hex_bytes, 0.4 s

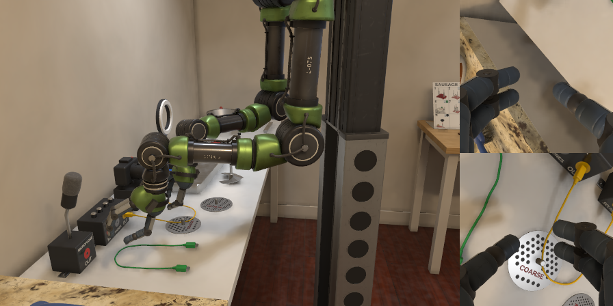R -208 517 1101, -50 83 24, -38 -46 81, 31, tips 0 -24 146, 12 23 146, -12 24 147. L -287 489 848, -67 73 -15, 68 68 27, 31, tips 0 24 145, 12 -24 147, -12 -23 146. Base. Camera 653, -1 32 95, 100 3 0

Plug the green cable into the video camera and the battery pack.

7265DA76D9C1562CAFC1380080080080080080080080080088785281E7E77FF70DC23800800800800800800800800800800800800
